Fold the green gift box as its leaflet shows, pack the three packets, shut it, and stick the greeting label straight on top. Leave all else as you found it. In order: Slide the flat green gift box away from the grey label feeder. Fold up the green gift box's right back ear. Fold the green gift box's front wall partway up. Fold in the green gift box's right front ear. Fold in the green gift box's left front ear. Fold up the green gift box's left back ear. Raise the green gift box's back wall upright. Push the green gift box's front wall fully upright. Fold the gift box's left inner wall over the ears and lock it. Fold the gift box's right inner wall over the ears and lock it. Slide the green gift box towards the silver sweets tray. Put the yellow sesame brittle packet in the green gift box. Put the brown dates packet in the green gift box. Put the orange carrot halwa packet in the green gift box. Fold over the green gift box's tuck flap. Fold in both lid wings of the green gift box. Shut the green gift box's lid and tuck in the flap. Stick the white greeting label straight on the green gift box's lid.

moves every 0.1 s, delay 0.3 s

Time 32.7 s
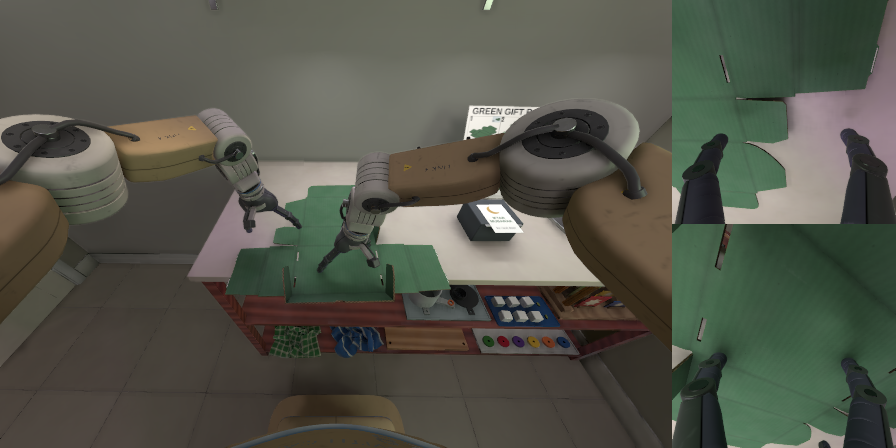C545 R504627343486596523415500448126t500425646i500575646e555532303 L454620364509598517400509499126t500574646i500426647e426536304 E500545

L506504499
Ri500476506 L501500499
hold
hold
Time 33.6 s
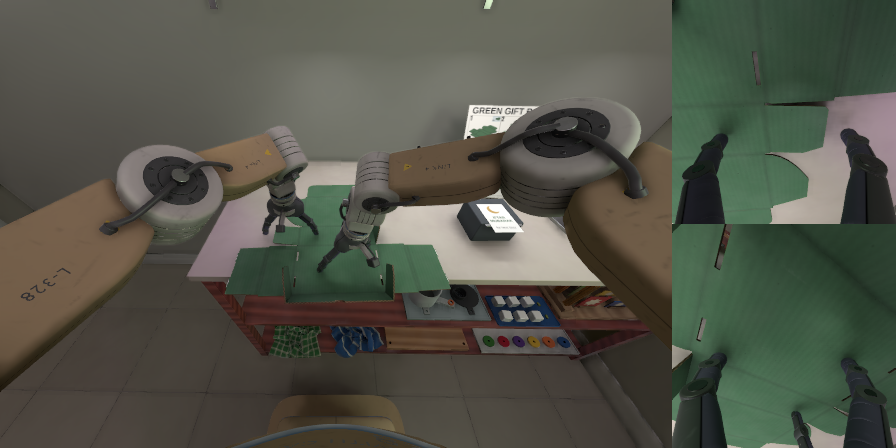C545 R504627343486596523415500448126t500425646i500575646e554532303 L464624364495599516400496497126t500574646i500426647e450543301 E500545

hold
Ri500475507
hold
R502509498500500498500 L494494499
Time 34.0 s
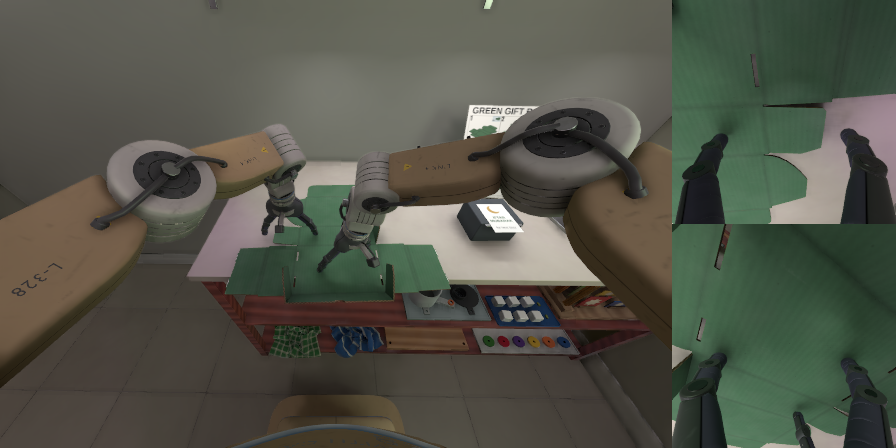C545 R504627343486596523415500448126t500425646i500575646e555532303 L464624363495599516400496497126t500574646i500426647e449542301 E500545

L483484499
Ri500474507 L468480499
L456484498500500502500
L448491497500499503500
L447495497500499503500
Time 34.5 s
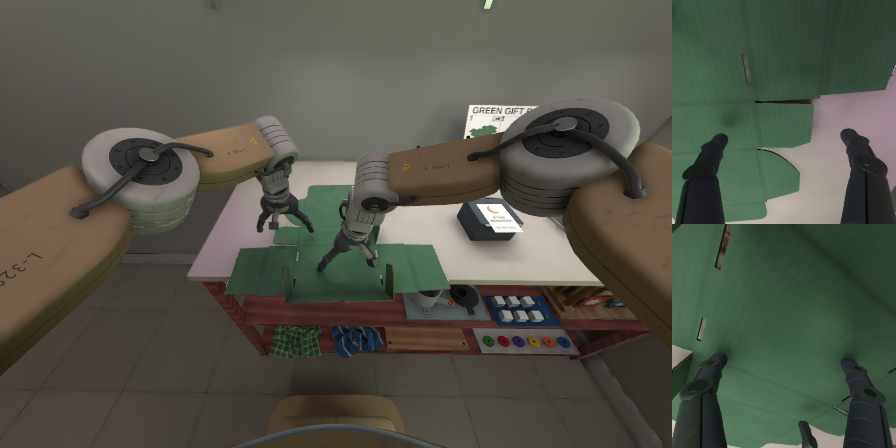C545 R503627343486596523415500448126t500426646i500575646e554532303 L458619364495598517400496497126t500574646i500426647e440537303 E500545

Rt500512504 L451501497500499503500
L460507497500500503500
Ri500474506 L472514498e486504499
L488519499e497510501
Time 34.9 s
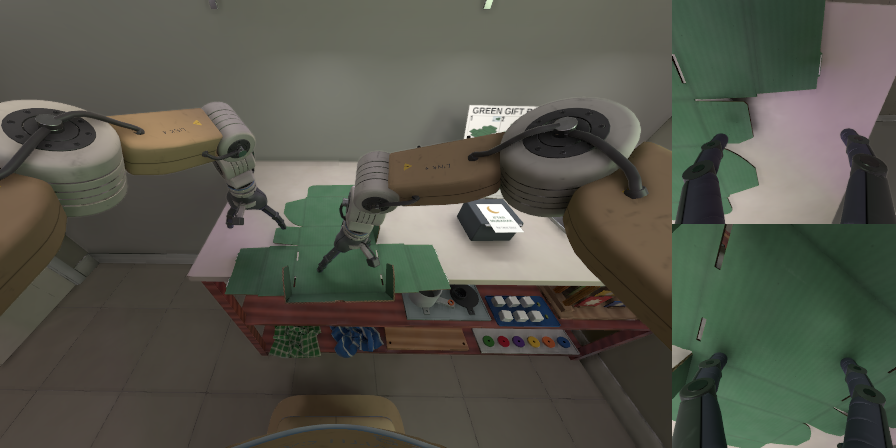C545 R504627343486596522415500448126t500426646i500574647e555532303 L437617363491598517400492496126t500574646i500426647e423533304 E500545

Ri500474506 L502516499500500498500
L512509500501501494500
L514500500501501491500
Rt500511504 L511494500500502489500
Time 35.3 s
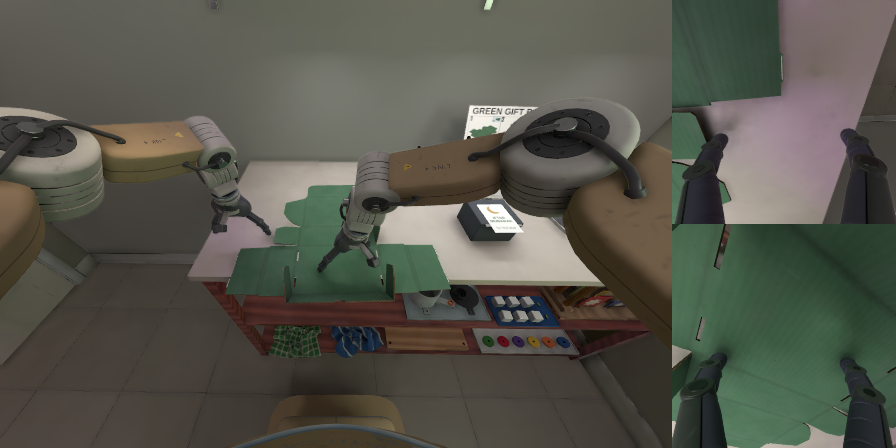C545 R504627343486596522415500448126t500425646i500574647e555532303 L430624363491598517400491496126t500574646i500426647e419536304 E500545

L511491501500503487500i500496499
L515490501500503484500i500493497
L524490501501502487500i500489496
L536490500500501495500i500486495
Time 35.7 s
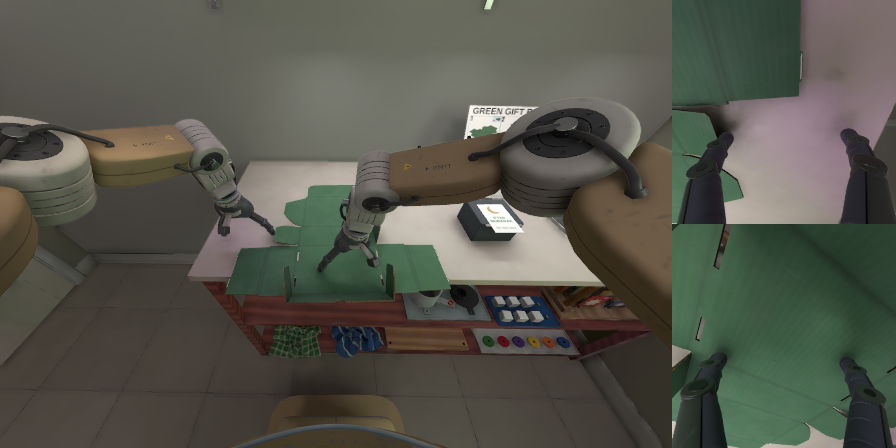C545 R504627343486597522415500448126t500425646i500574647e555532303 L434624363503598517400504498125t500574646i500433649e415536303 E500545

Rt500511504 L543491500500500503500i500488495
L545494499500499508500i500492496
L542500499500498510500i500494497
L536506499500498510500
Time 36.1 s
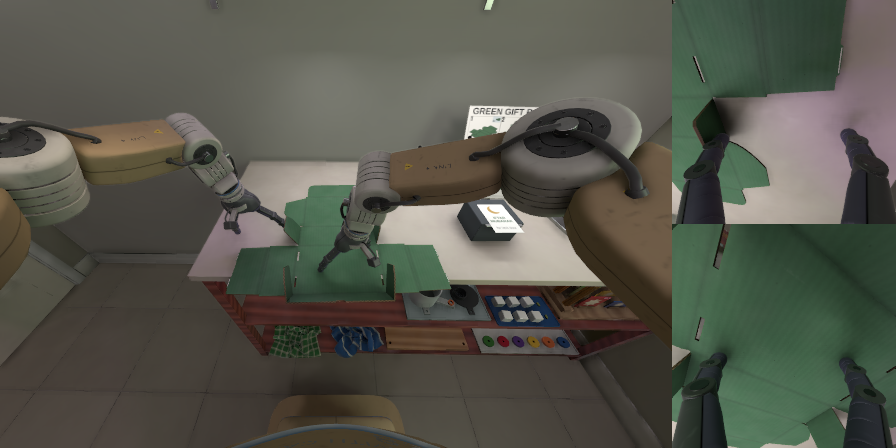C545 R504627343486597522415500448126t500425646i500573647e556532303 L445620364517597517401517500126t500574646i500426647e413536302 E500545

L528509499500498509500i500497499
Rt500510503i500476506 L520511498500498509500i500499500
L513507499501499506500i500501501
Rt500509503 L506502499501500503500i500503501
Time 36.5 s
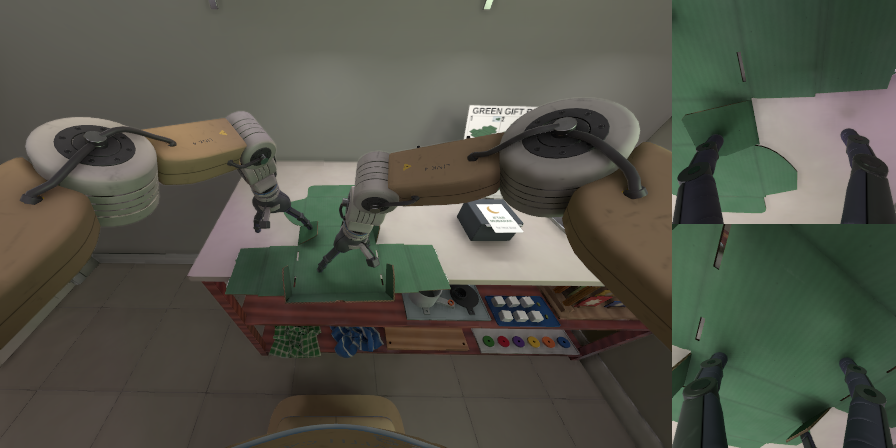C545 R503627343486596522415500448126t500426646i500573647e554532303 L462622364502599517400502497126t500574646i500421644e440539303 E500545

Li500504501
Li500504502
Li500504502
Rt500508503 L507497499502500499500t500488500i500515501
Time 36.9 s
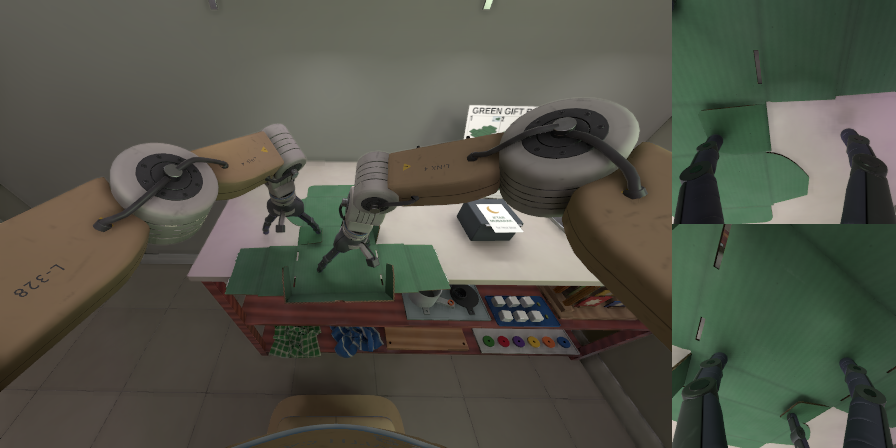C545 R503627343486596522415500448126t500426646i500574647e554532303 L465624364496598517400497497126t500574646i500422645e450543301 E500545

L522492499505501498500i500515501
L526484500508501498500t500489500i500512500
L519473502512500499500t500493500i500511500
L506474505512500499500t500494500i500511500
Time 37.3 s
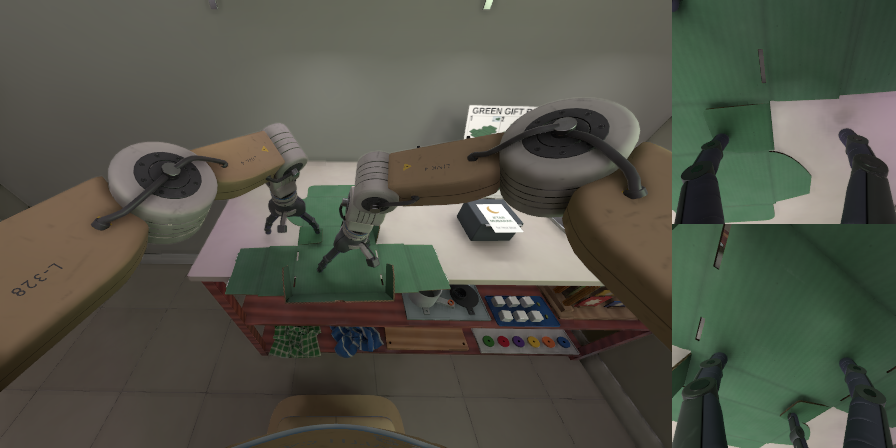C545 R503627343486596522415500448126t500425646i500573647e555532303 L469623365498598520400498497114t500565646i500435647e449541301 E500545

Ri500477507 L499488505t500495500i500512500
Rt500507503 L495501504t500494500i500511500
L494506503501500500500t500493500i500511500
Ri500477506 L494506502t500493500i500512500
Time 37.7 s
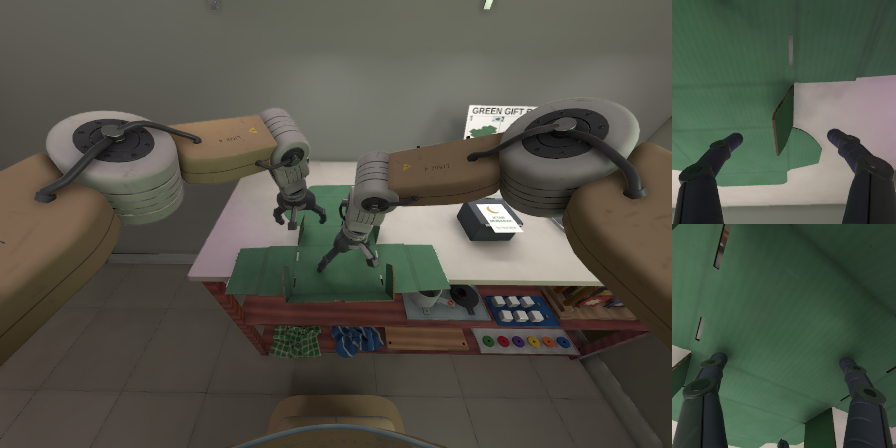C545 R503627343486596522415500448126t500426646i500573647e555532303 L473615367499594534400500497093t500557646i500447647e442535303 E500545

Rt500506502 L495505502t500492500i500512500
L496503501t500492500i500512500
Ri500478505 L498501500t500492500i500512500
Rt500505502 Lt500492500i500512500
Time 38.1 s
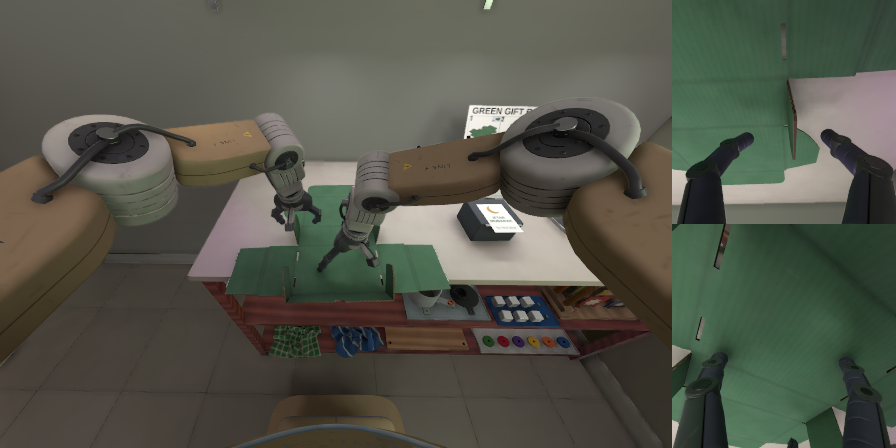C545 R503627343486596522415500448126t500426647i500573647e555532303 L471617368499594535400500497072t500549646i500460647e440536303 E500545

R503510498501501497500 Lt500492500i500512500
Rt500505502i500479505 Lt500488500i500513500
Lt500488500i500513500
Rt500505501 Lt500488500i500512500
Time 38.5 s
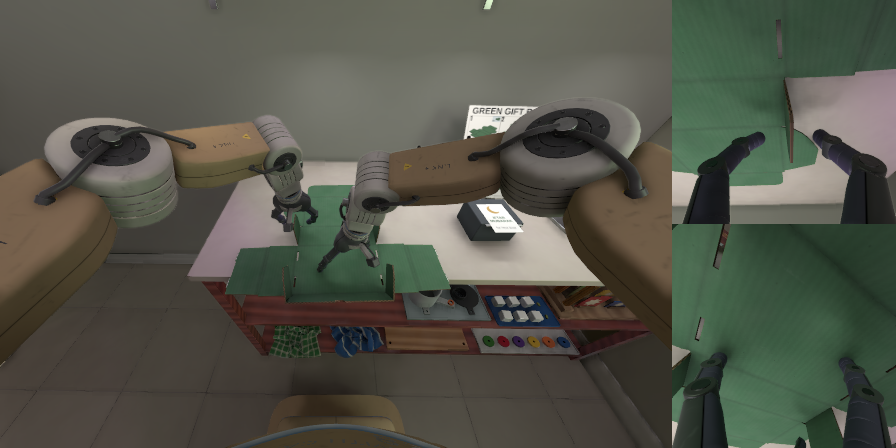C545 R503627343486596522415500448126t500425646i500573647e555532303 L470618369499594535400500497052t500540646i500472647e440537303 E500545

Rt500504501 Lt500487500i500506500
Lt500487500i500505500
Ri500480505 Lt500487500
Lt500498499i500506498
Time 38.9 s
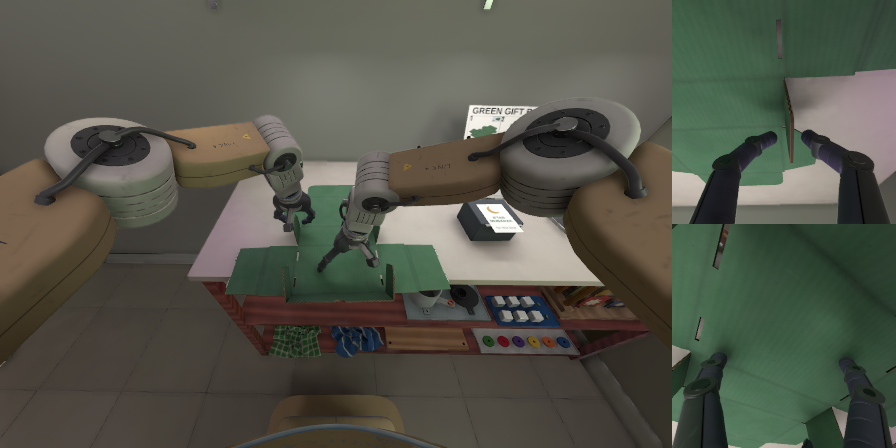C545 R503627343486596522415500448126t500425646i500573647e555532303 L470618369499594535400500497021t500525646i500487647e440537303 E500545

Lt500495497i500511495
Lt500497500i500500499
Li500497501
L501499500t500502501i500497502
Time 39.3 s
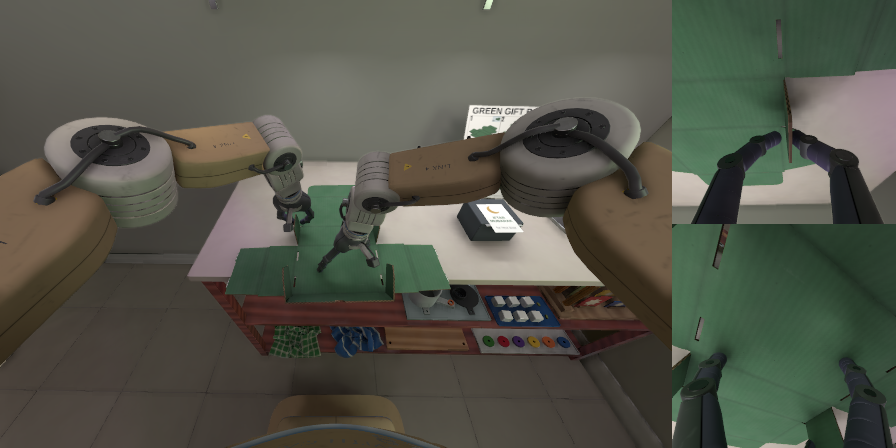C545 R503627343486596522415500448126t500425646i500573647e555532303 L470618369499594535400500497006t500515646i500492645e440537303 E500545

Ri500481506 Lt500497498i500505498
Lt500499500i500499501
hold
Lt500499501i500495502
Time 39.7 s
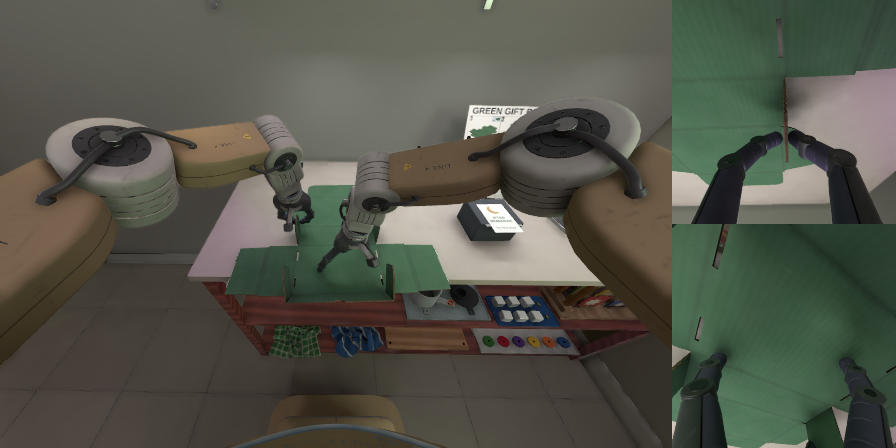C545 R503627343486596522415500448126t500425646i500573647e555532303 L471618369499594535400500497005t500513646i500492646e440537303 E500545

Ri500481505
Li500499500
hold
Ri500482505
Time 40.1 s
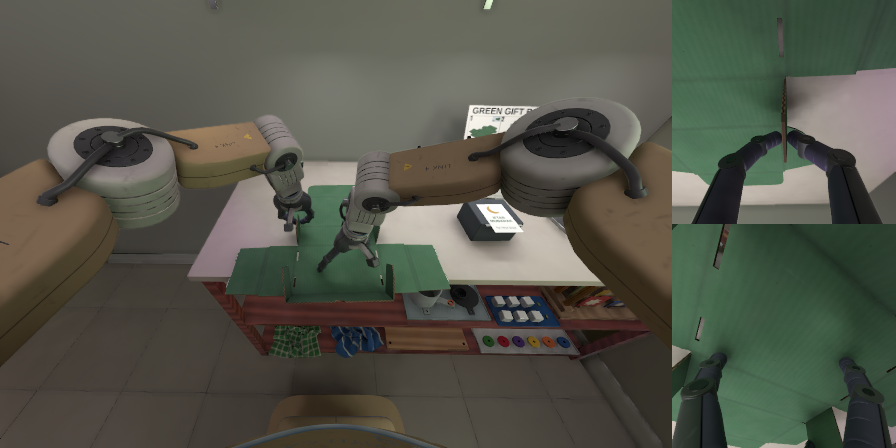C545 R503627343486596522415500448126t500425646i500573647e555532303 L471618369499594535400500497005t500511646i500490647e440537303 E500545

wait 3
L500498498
L500495494
Ri500483505 L500491490e492490500
L500489487e490487500
L500488484
Rt500505502 L500488480
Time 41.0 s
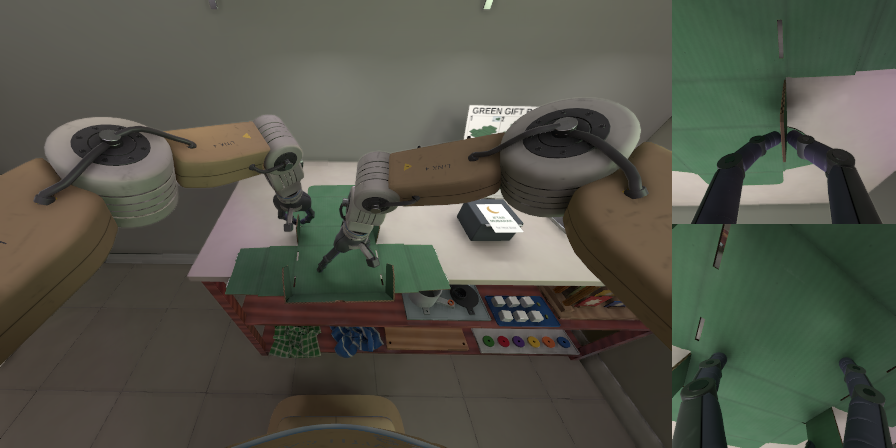C545 R503627343486596523415500448126t500425646i500573647e555532303 L471617368499594535400500497005t500511646i500490647e438535303 E500545

L501490476
L501494474
L500497474
Ri500484505 L501501474
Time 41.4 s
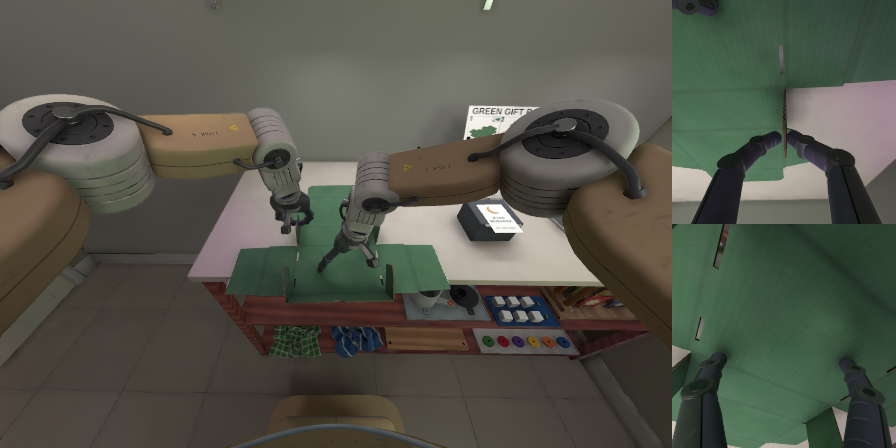C545 R503627343486596523415500448126t500425646i500573647e555532303 L471613362499594535400500497005t500511646i500490647e434531303 E500545

L501504475
L501507478
L500507484
L500507488499500500500
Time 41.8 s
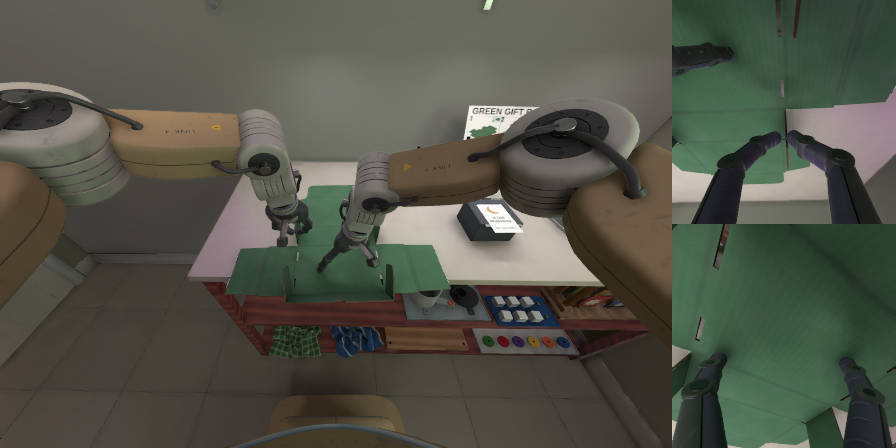C545 R503627343486596523415500448126t500425646i500573647e555532303 L471612350499594535400500497005t500511646i500490647e427529303 E500545

R502507497500501498500 L501506491
R503494495498503499500 L501504494
R505478493495506500500
R506458491493508503500i500490502
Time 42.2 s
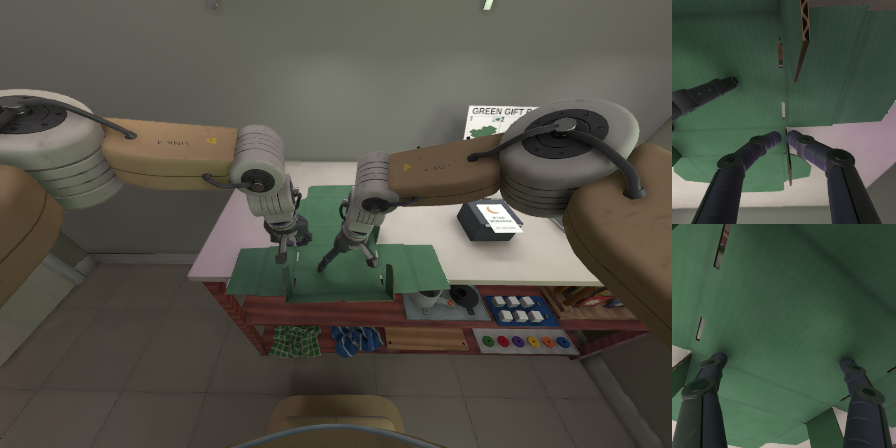C545 R503627343486596523415500448126t500426646i500574647e555532303 L471615345499594535400500497005t500511646i500490647e426530304 E500545

R506447489492509504500t500497499i500509497
R508451490490511505500t500496498i500514495
R511461492488512506500i500514496e515482496
R515477496486513507500t500498499
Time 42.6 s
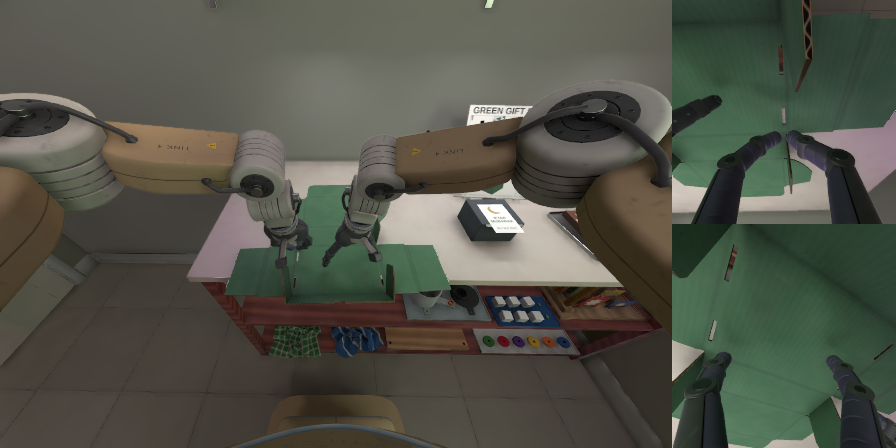C546 R505616340485598516411494455112t500430648i500558651e560524301 L471616343499594534400500497005t500511646i500490647e426531303 E500545

R517489498486513508500i500504499
R517497499486513508500
R518499499487513507500
R517499499487513507500
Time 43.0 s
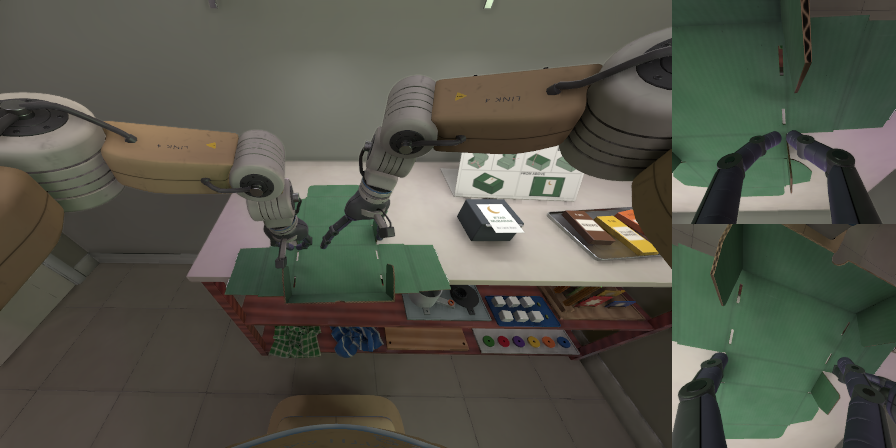C545 R509603338479598505406481471126t500426646i500572647e566519301 L471616343499594534400500497005t500511646i500490647e426531303 E500545

R517500499487513507500
R517500499487513508500
R518500498487513508500
R518499498487513507500
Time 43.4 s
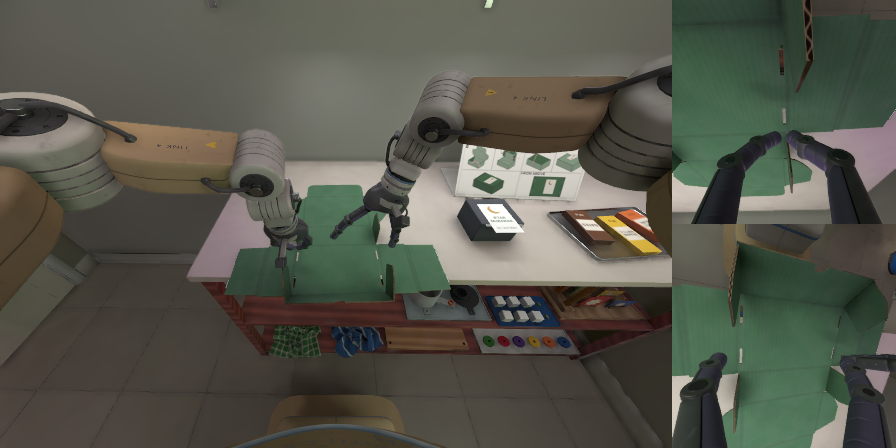C546 R516602337467594490406466497126t500425646i500574647e576524302 L471616343499594534400500497005t500511646i500490647e425531303 E500545

R517500498486513507500
R517499498487513508500
R517500498487513507500
R517500498487513507500
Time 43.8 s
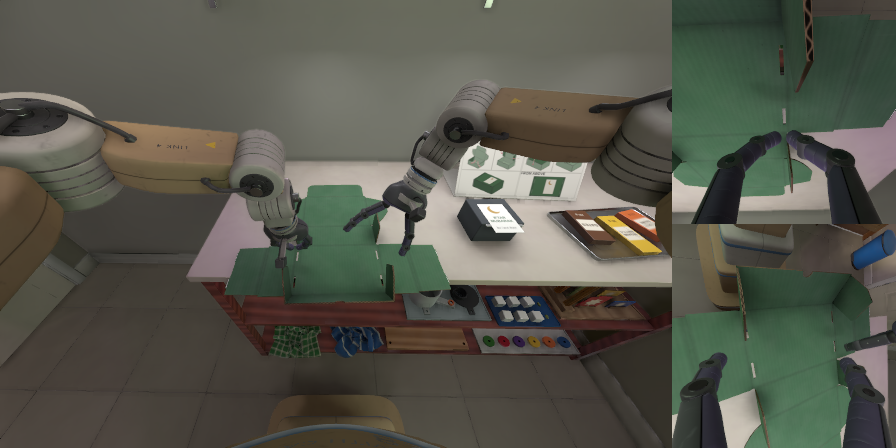C546 R523602337454587480412458522126t500425646i500574647e583529302 L471616343499594534400500497005t500511646i500490647e425531303 E500545

R516500497487513507500
R516500497487513508500
R517499497487513508500
R517500497487513507500
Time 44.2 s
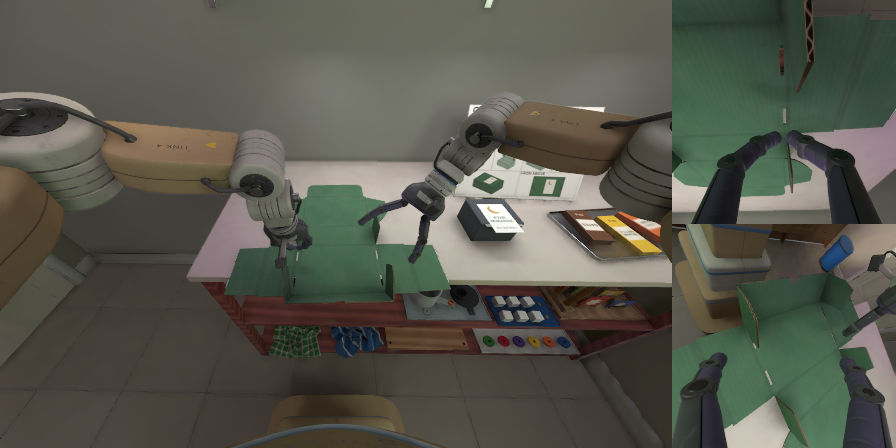C546 R530602337441577474423456546126t500425646i500574647e589535301 L471616342499594534400500497005t500511646i500490647e425531303 E500545

R516500496487513507500
R515500496487512508500
R514502496487513508500
R510506496487513507500
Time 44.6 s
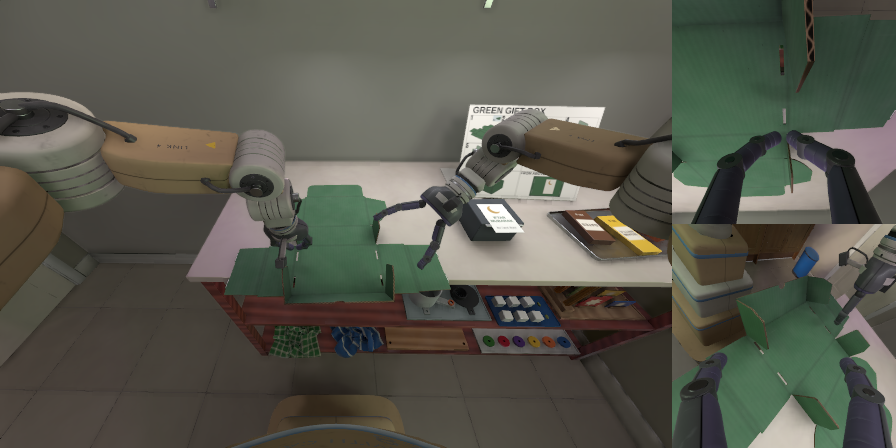C546 R536602337430566474436458565126t500425646i500574647e594539300 L471616342499594534400500497005t500511646i500490647e425531303 E500545

R506511496487513507500
R501517496487513507500
R497521496487513508500
R494523495487513508500
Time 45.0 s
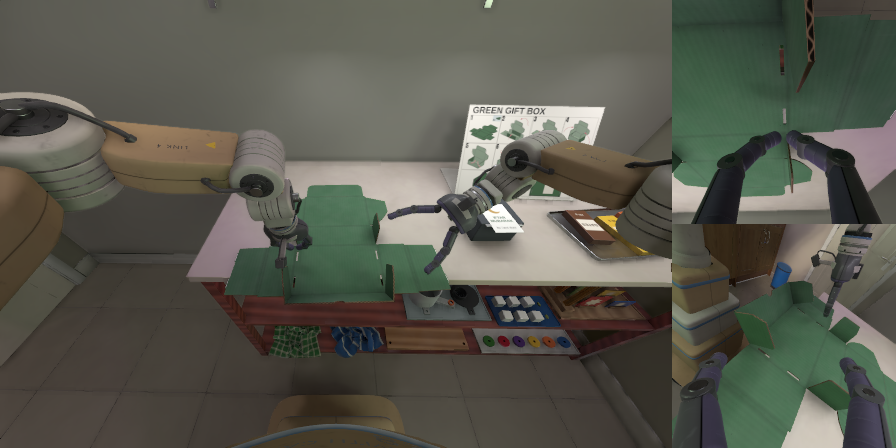C546 R542603337419553476454466582126t500425646i500574647e599545297 L471616343499594534400500497005t500511646i500490647e425531303 E500545

R494523495487513507500
R494524496488513507500
R494523496488513507500
R494521496489512507500
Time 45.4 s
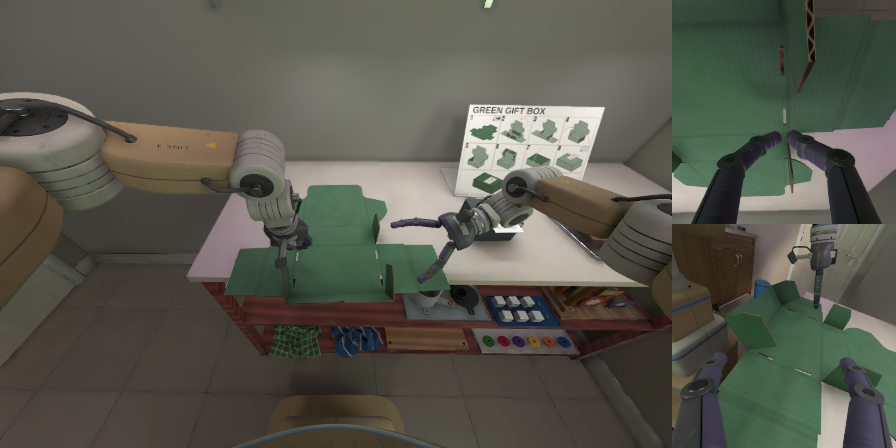C546 R541613336409538485476482595126t500425646i500574647e601561293 L471616343499594534400500497005t500511646i500490647e425531303 E500545

R495516496491509505500
R497509497495505503500
hold
R499498498500501500500
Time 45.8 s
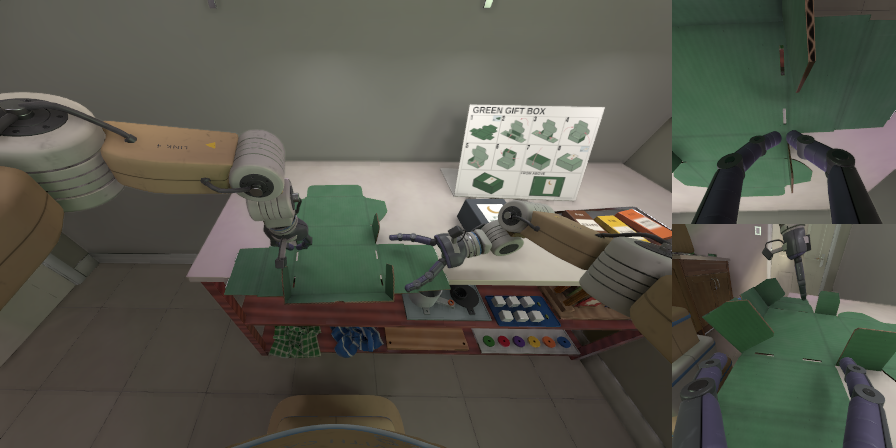C546 R539621336404528494493496600126t500425646i500574647e601570290 L471616343499594534400500497005t500511646i500490647e425531303 E500545

hold
hold
R500491495504496498500 Lt500506500i500494500
R503485492508493495500 Lt500509500i500491500
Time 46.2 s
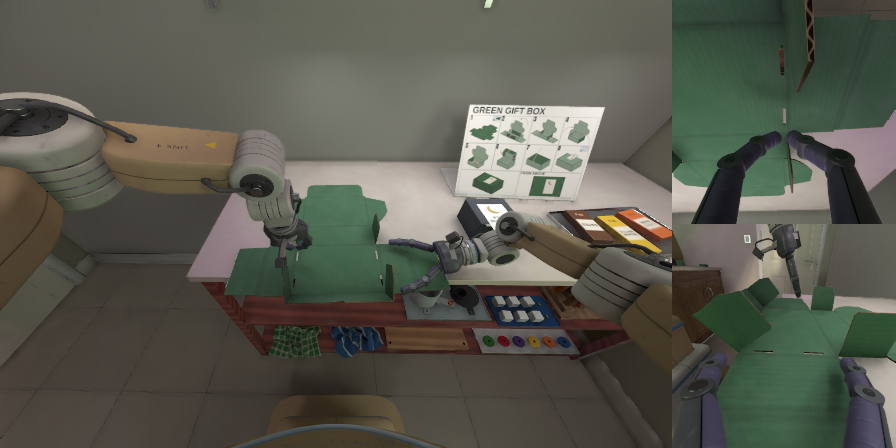C546 R539624335403525497497500600126t500425646i500574647e600573289 L471616343499594534400500497005t500511646i500490647e425531303 E500545

R505480490511490493500 Li500492500
R506477489512488493500 L499499500
R507476489512487493500e511472505 L498499508
R507475490513486493500e511468504 L498500517
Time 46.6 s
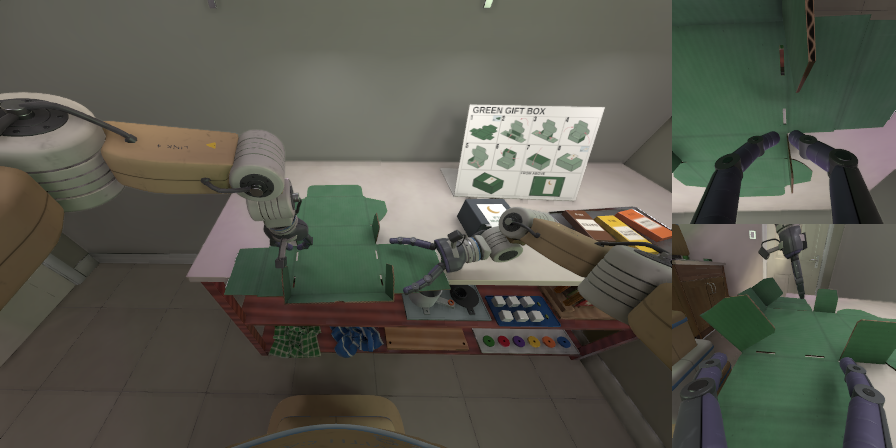C546 R540622334404529494493495600126t500425646i500574647e602571289 L471616343499594534400500497013t500515646i500486647e425531303 E500545

R507474490513486492500 L498501523
R506475491513487492500 L497501524
R503479493512487492500e499470507 L497500524
R499483495513486493500e494471509 L497500524
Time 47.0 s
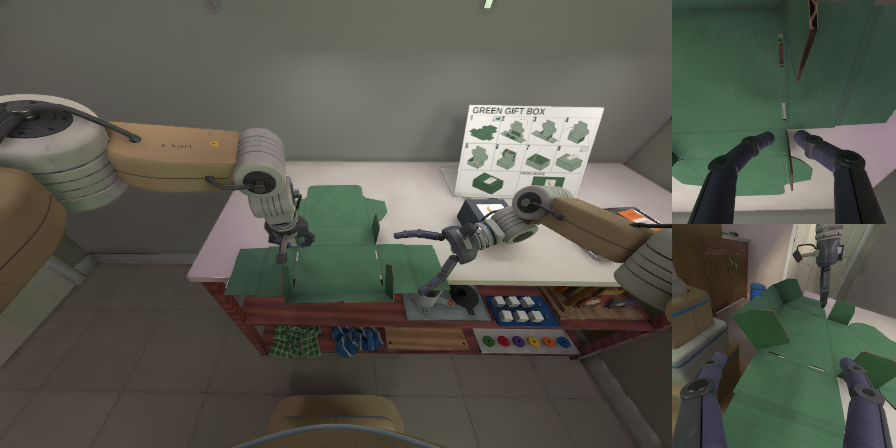C546 R544612330411542483471477593126t500425646i500574647e610558289 L471617348499594534400500497022t500520646i500481647e427532303 E500545

R494491497513487493500 L497500524
R490497499513487492500 L498501524
R488499500513487492500 L498500523
R487499501513487492500 L497500519
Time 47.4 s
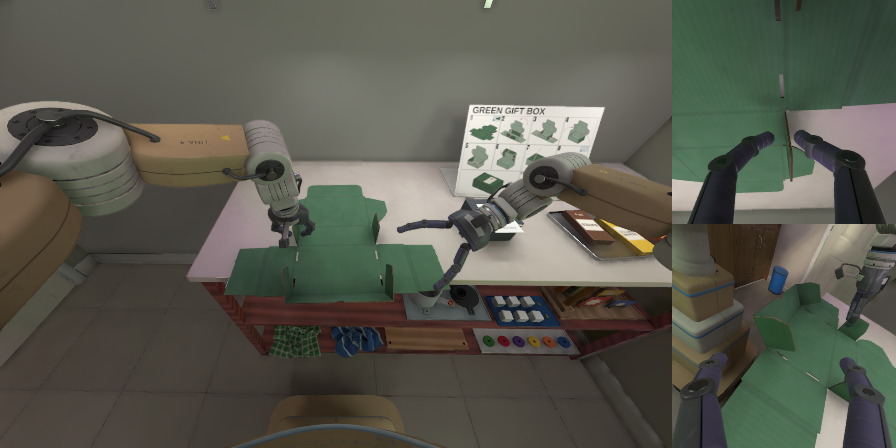C546 R546605328420555476452465580126t500425646i500574647e610547291 L470617358499594534400500497022t500520646i500481647e431534303 E500545

R487499501513487492500 L498499511
R487499501513487493500
R486498501513487493500
R485497502513487492500
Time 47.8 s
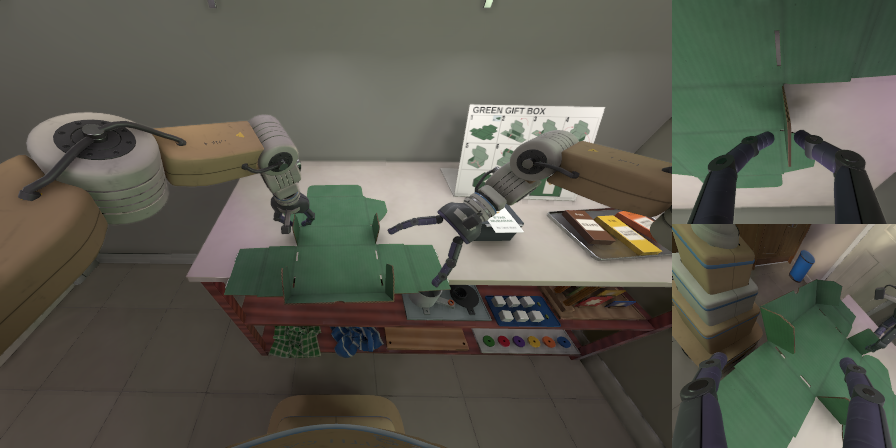C546 R542606329430566473436458565126t500425646i500574647e605543294 L469618367499594534400500497022t500520646i500481647e437536303 E500545

R485496503513487492500
R485496502513487492500
R485496502513487492500
R484495502513487492500
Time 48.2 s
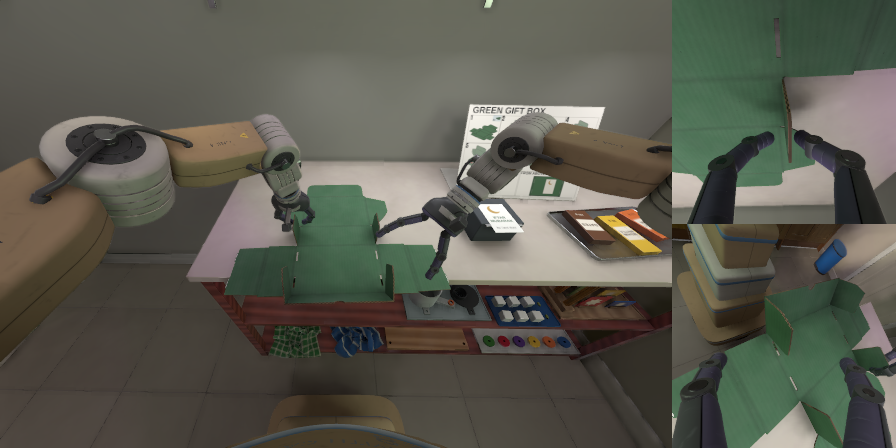C546 R536606331444579475420456540126t500425646i500574647e597536298 L469618368499594534400500497022t500520646i500481647e438536303 E500545

R483494503513488493500
R483494502513488493500
R483494502513487493500
R483494502513487492500
